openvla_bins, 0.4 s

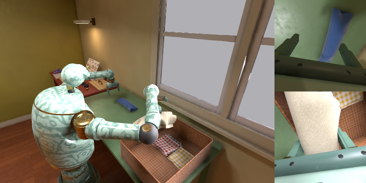R 118 188 962, 17 90 40, 43 30 -85, 72. L -239 6 1515, 11 86 50, 79 -38 48, 103. Base. Camera 819, 0 -90 -43

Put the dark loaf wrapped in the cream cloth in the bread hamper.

131 140 104 127 179 152 162 128 128 128 128 128 128 238 128 128 128
